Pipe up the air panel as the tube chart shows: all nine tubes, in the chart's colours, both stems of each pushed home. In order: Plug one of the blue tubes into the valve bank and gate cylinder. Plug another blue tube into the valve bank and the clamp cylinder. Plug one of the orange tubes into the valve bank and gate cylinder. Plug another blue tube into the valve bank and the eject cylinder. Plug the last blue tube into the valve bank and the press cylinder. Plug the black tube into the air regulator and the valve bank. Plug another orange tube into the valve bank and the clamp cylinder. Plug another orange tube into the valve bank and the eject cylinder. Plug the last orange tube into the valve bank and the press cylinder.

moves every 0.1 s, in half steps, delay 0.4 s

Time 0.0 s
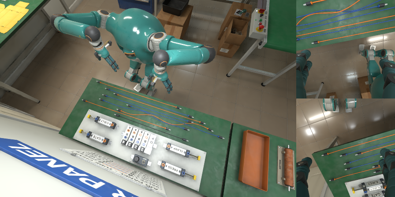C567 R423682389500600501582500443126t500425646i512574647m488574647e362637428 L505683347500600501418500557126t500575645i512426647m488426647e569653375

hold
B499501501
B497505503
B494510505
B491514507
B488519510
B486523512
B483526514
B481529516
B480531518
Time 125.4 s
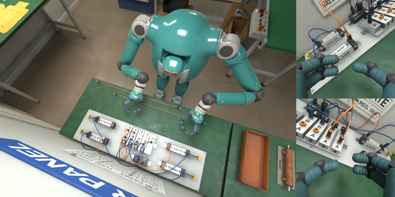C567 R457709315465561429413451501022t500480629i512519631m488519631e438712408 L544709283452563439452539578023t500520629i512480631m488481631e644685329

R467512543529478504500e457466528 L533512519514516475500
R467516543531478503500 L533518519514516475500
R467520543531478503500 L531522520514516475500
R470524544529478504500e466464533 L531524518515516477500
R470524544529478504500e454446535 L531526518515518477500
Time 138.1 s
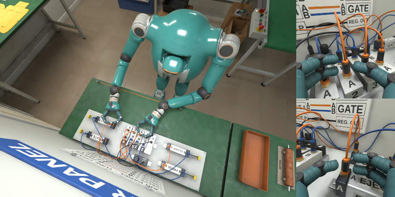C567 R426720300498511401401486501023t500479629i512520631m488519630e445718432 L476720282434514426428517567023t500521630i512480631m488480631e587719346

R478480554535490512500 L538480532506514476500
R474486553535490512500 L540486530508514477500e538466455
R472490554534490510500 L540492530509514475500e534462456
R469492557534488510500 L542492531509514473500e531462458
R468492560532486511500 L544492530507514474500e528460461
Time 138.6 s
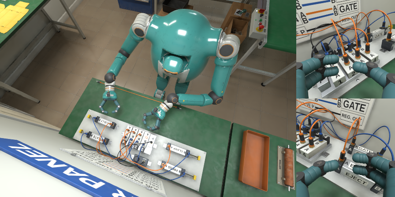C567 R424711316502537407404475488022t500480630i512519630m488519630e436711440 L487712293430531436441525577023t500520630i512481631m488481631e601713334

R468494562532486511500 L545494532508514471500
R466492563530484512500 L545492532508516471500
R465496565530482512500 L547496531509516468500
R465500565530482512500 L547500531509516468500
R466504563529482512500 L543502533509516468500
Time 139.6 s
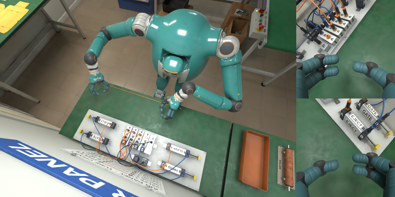C567 R407709350508583445420473447022t500480630i512519630m488519630e414677455 L512710311444574463482533593022t500520630i512481631m488481631e612693316

R471530557521480511500 L539526528511516468500e491484488
R471532557523480510500 L540530530511516468500
R471530557524480512500 L540530530511516468500
R474532553524480512500 L537532528512516470500
R477534550524480512500 L534534525512516470500e486484486
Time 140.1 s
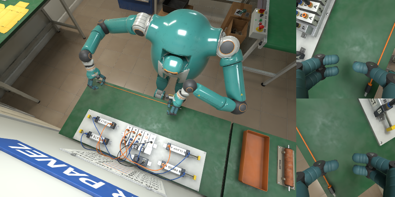C567 R399716366507594466434479428022t500480630i512519630m488519630e413669459 L523717319464590477505526596022t500520630i512481631m488481631e612687312

R479542545527478513500 L528542523513516467500e480468476
R480546538525478514500 L524546518512516470500e475464475
R485544527522482513500 L518544514509512475500e478482487
R493538520516488509500 L515540511507510480500e482502498
R497522510509494505500 L507522506
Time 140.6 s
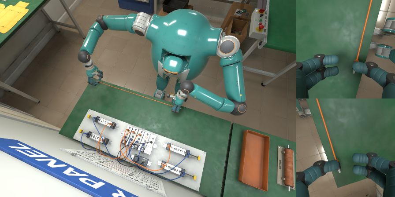C567 R392725382501599488451490413022t500480630i512519630m488519630e411663460 L534726327490599491525512596022t500520630i512481631m488481631e608683308

L501508502
L500502500500500500500
hold
hold
R500508496500498500500 L502506499
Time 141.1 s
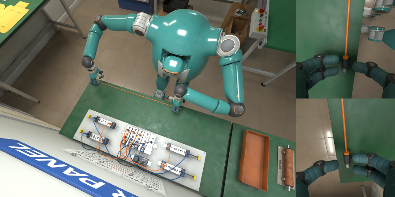C567 R389734388493600503463500407022t500480630i512519630m488519630e410663458 L538735330507600497535500594022t500520630i512481631m488481631e604681307

R503518492500494500500 L503514497
R503520492 L503520497500498500500
R501520497500498500500 L501518497
R499516498 L500516500
R500512500 L498512501
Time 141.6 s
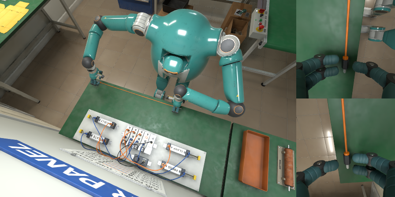C567 R389735387493600503464500407022t500480630i512519630m488519630e410664457 L539736330507600497535500594022t500520630i512481631m488481631e605682307

L500506500
hold
hold
hold
Rt500506500i500495500m500495500 Lt500495500i500505500m500505500
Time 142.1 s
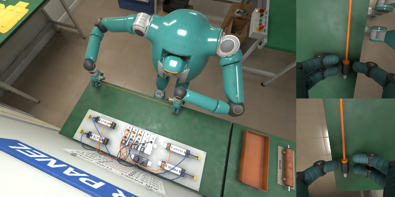C567 R389739387493600503465500406022t500480630i512519630m488519630e410667456 L539741330507600497534500594022t500520630i512481631m488481631e605683308

hold
Ri500495500m500495500 Li500505500m500505500
Rt500503500i500495500m500495500 Lt500497500i500505500m500505500
Rt500503500i500495500m500495500 Lt500497500i500505500m500505500
Rt500503500 Lt500497500
Rt500501498i500499499m500498499 Lt500499498i500502498m500502498
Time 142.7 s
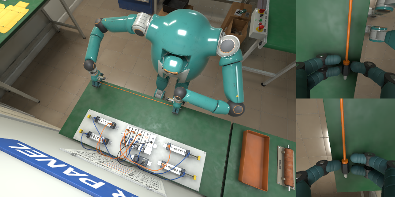C567 R389739387493600503465500406013t500485630i512515630m488515630e410667456 L539741330507600497534500594014t500516630i512485631m488485631e605683308

Ri500500499 Lm500502498
R500498500t500503498i500498499m500496498 L500496500t500497498i500502499m500504498
R500490500 L500490500i500502500
R502480499 L498480501
R504472499t500503498i500497499 L496472501t500497499i500503499m500504499
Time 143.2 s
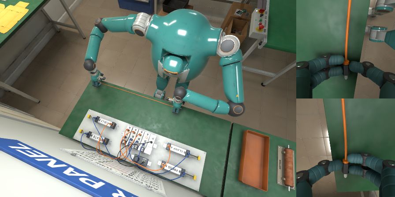C567 R389739387493600503465500406008t500486629i512511630m488512631e410667456 L539741330507600497534500594008t500515629i512490630m488489630e605683308

R504476499t500504498m500496499 L494476502t500496498
R502488499i500497498m500495498 Lt500495498i500504499m500505498
Rt500505497i500496498 Lt500494497i500504498
L500500500t500495498
Rt500505498i500497499 Li500503498
